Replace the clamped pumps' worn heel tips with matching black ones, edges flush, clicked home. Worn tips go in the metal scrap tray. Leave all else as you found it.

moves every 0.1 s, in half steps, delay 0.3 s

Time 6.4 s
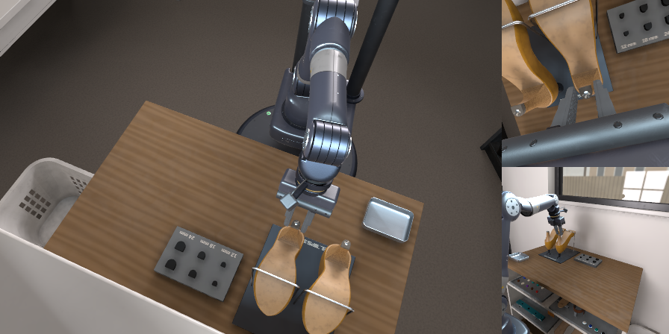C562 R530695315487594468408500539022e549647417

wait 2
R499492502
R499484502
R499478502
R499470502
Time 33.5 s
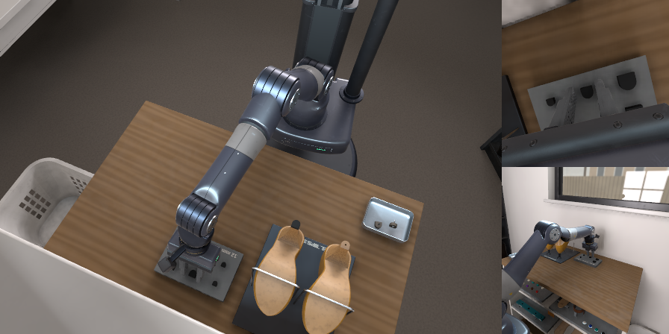C562 R471738297487594469408500539031e519673389

hold
hold
hold
hold
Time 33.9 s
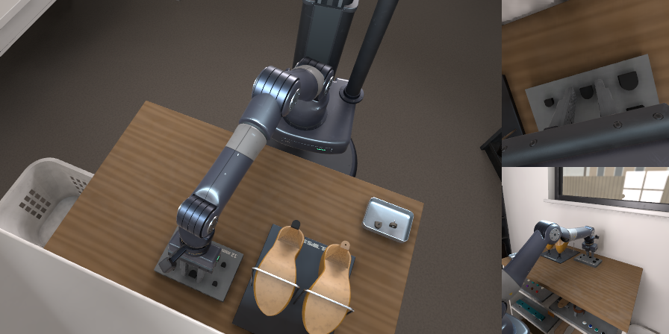C562 R471739297487594469408500539028e519674389

hold
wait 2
R499486502
R501472503
R505458504
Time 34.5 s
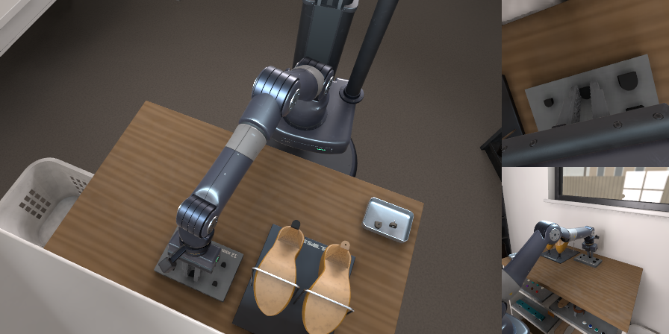C562 R471739297487594469408500539017e519674389

R511446505
R529432513
R549426524
R566422531
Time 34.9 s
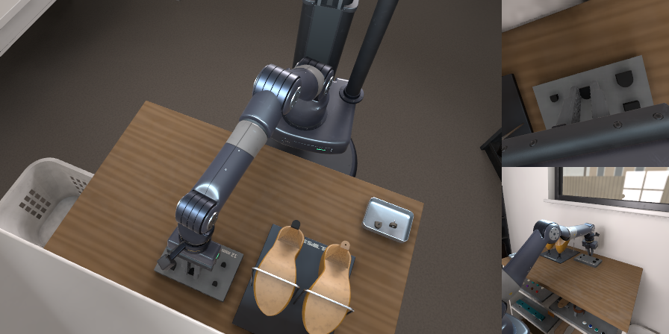C562 R471732298487594468408500539017e520673390

R575424534497500501500
R575424534
R573422533
R575424530
